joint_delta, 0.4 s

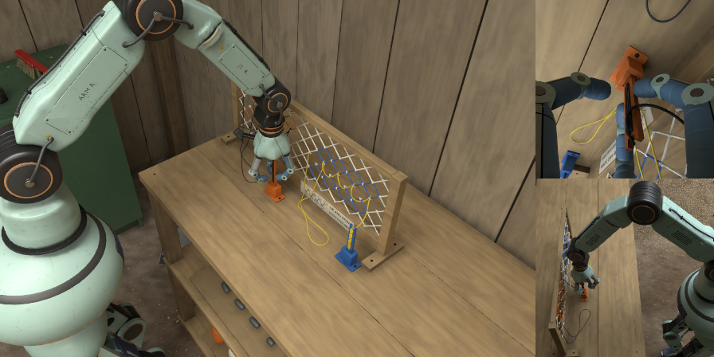R joints 10 38 100 2 36 -12, 506 -88 894, 1 0 -100, 100 0 1, 23, tips 0 -23 134, 16 9 140, -15 8 140. Torso joints 308. Base. Camera -58 -832 1742, 44 59 -68, 80 -60 -1

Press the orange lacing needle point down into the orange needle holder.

R500496500499505501497t500500500i497500501m503500501 B500500500
